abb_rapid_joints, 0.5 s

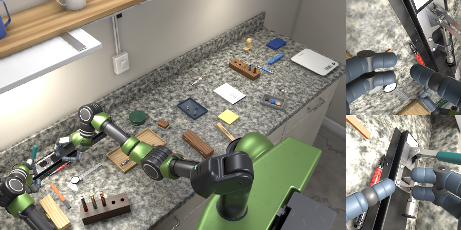R joints 0 57 52 29 -108 -34, 815 -62 78, 45 75 -48, 57 17 80, 16, tips 0 -18 130, 12 16 130, -12 16 131. L joints -2 46 74 48 -68 143, 801 64 88, 26 -42 -87, 63 -60 49, 14, tips 0 16 129, 12 -15 131, -12 -15 131. Torso joints 509. Base. Camera -104 412 1206, 42 -58 -70, -81 -58 -1
T_ROB_R: MoveAbsJ [-0.2,56.9,52.3,29.5,-108.1,-33.9], vmax, fine, tool0;
T_ROB_R: g_MoveTo 16.3;
T_ROB_R: Set_thumb [0.0,-17.6,129.9];
T_ROB_R: Set_index [11.5,15.8,130.4];
T_ROB_R: Set_middle [-11.5,15.8,130.5];
T_ROB_L: MoveAbsJ [-1.9,46.5,73.8,48.1,-68.2,143.3], vmax, fine, tool0;
T_ROB_L: g_MoveTo 13.9;
T_ROB_L: Set_thumb [0.0,15.9,129.4];
T_ROB_L: Set_index [11.5,-15.0,130.8];
T_ROB_L: Set_middle [-11.5,-15.1,130.9];
Set_torso [508.5];
Set_base [0.0,0.0,0.0];

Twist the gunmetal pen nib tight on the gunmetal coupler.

T_ROB_R: MoveAbsJ [-2.8,59.1,51.8,14.1,-106.9,-57.2], vmax, fine, tool0;
T_ROB_R: Set_thumb [0.0,-17.7,129.8];
T_ROB_R: Set_index [11.5,15.9,130.3];
T_ROB_R: Set_middle [-11.5,15.9,130.5];
T_ROB_L: MoveAbsJ [-1.8,47.2,73.8,47.9,-71.1,139.7], vmax, fine, tool0;
T_ROB_L: g_MoveTo 14.2;
T_ROB_L: Set_thumb [0.0,15.4,129.3];
T_ROB_L: Set_index [11.5,-14.7,130.7];
T_ROB_L: Set_middle [-11.5,-15.2,130.8];
